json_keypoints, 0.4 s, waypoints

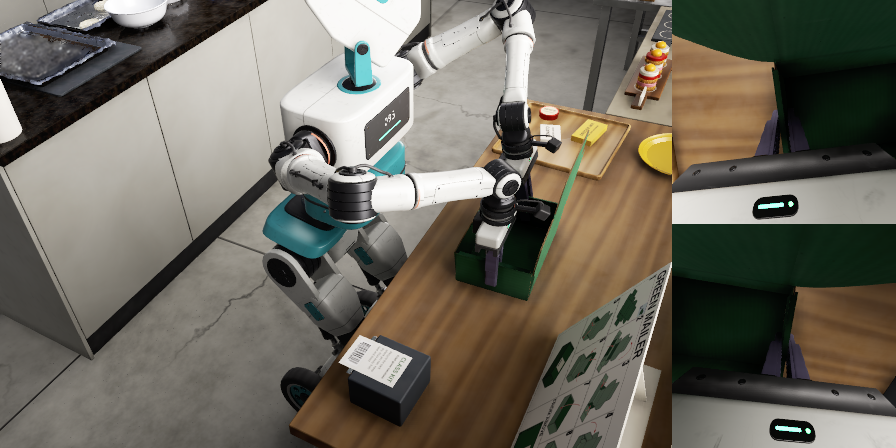R 484 -152 857, 1 0 -100, 10 -99 0, 9. L 467 92 856, 21 3 -98, 11 -99 0, 14. Base. Camera 833 -1143 1869, -47 61 -63, 83 55 -8
{"right": {"points": [482.3, -152.2, 977.4, 482.6, -137.9, 857.4, 485.5, -166.3, 857.4]}, "left": {"points": [440.9, 88.7, 972.8, 468.6, 75.2, 855.5, 464.7, 109.1, 855.7]}, "base": [0.0, 0.0, 0.000]}

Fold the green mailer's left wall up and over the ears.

{"right": {"points": [483.6, -153.1, 973.4, 482.2, -141.2, 853.4, 484.9, -165.3, 853.4]}, "left": {"points": [415.1, 86.4, 949.7, 493.8, 79.0, 857.9, 489.9, 112.5, 858.0]}}
